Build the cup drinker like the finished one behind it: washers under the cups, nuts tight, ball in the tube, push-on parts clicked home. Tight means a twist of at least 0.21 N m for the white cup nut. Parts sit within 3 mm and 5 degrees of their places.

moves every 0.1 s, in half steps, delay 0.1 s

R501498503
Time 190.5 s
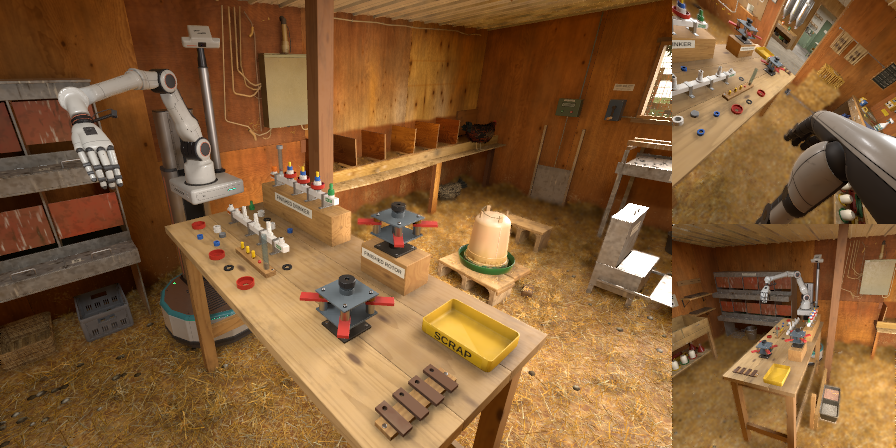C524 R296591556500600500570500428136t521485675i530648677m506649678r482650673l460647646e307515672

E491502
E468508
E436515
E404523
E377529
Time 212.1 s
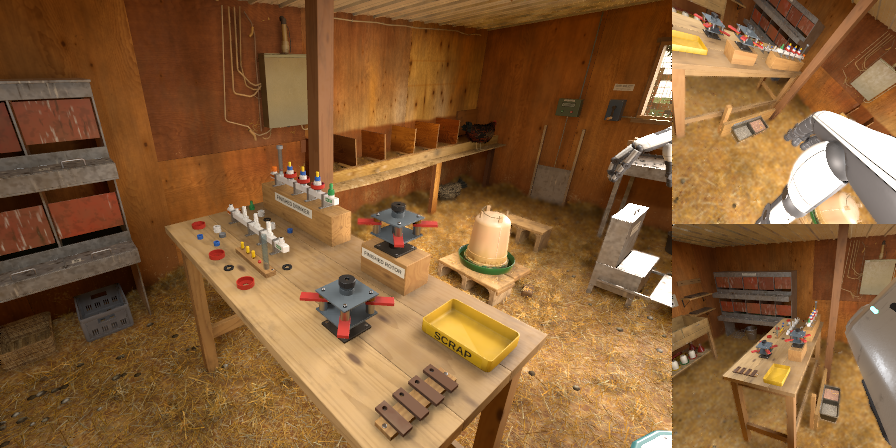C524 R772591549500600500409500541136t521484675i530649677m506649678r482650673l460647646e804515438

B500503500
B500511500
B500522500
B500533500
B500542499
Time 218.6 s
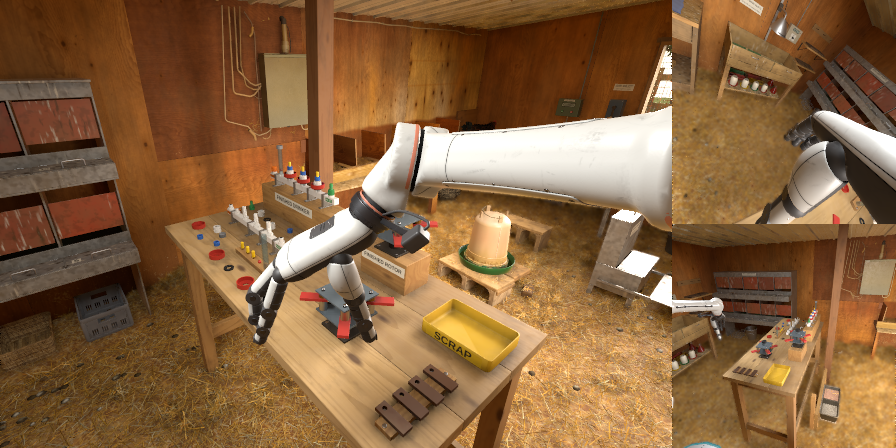C524 R493591355500600500400500503136t521484675i530649677m506649678r482650673l460647646e566515265

B514507468
B521510455
B526512444
B530514435
B532514431
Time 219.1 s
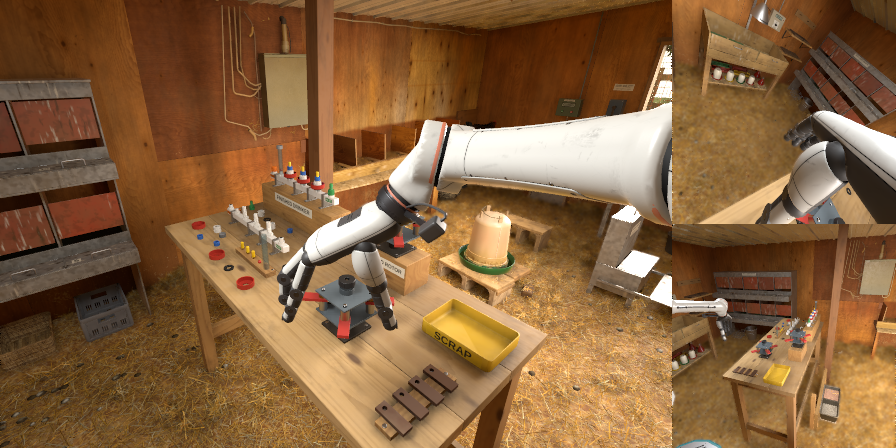C524 R504591366500600500402500519136t521484675i530649677m506649678r482650673l460647646e562515265

B532514431
B530513435
B526512443
B520510453
B514507467
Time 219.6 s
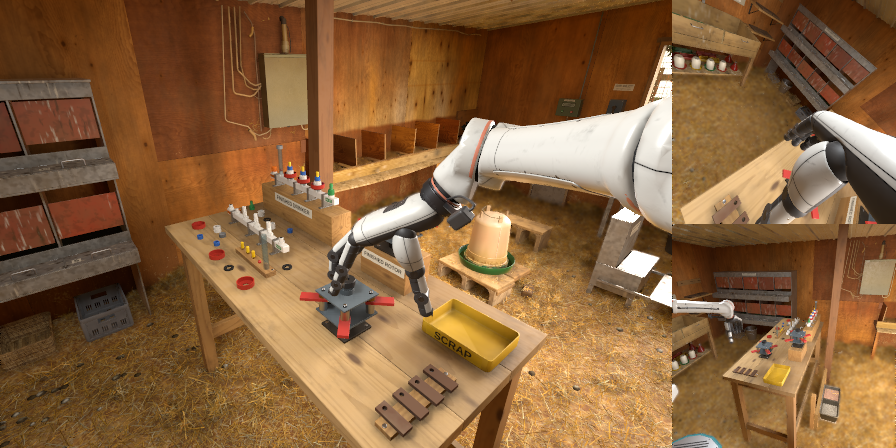C524 R521591378500600500409500542136t521484675i530648677m506649678r482650673l460647646e554515266

B507503483
hold
B500500499
B501501497
B503502495
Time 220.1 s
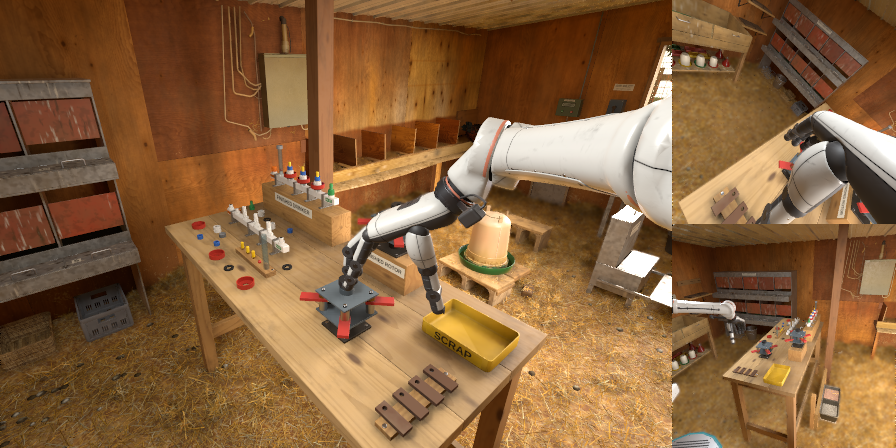C524 R526591380500600500411500546136t521484675i530649677m506649678r482650673l460647646e553515267

B503502494
B504502493
B504502492
B505502490
B505502489
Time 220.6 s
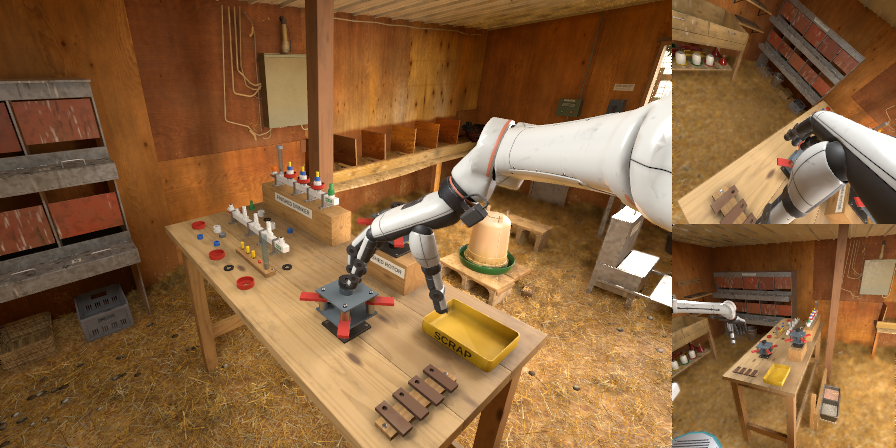C524 R528591381500600500412500548136t521484675i530649677m506649678r482650673l460647646e552515267

B505503488
B506503486
B507503485
B507503485
B507504485
